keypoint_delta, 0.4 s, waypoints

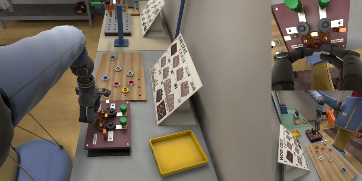R -175 629 479, 0 100 0, -17 0 -99, 19, tips 0 -21 159, 15 20 160, -15 20 160. Base. Camera 730, 0 71 71, 100 -1 0

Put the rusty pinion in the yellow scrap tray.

R500533500500499504499499495t500500500i500500500m500500500 B500500501
